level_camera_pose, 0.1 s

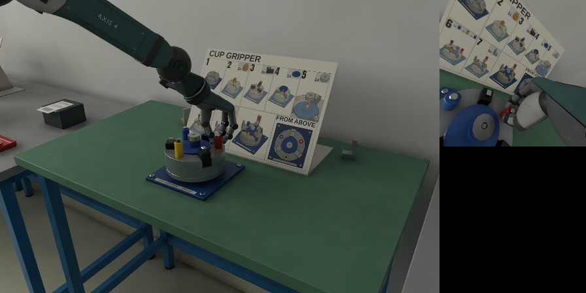R -15 398 876, -1 100 1, 87 0 49, 10, tips 16 33 124, 23 56 126, 5 58 125. Base. Camera 505, -1 43 90, 100 3 0
R496599469499600501587500549010t500500500i500500500m500500500 B500500500

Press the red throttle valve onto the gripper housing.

R496603469498600501587502549000t502528488i498485494m500487494
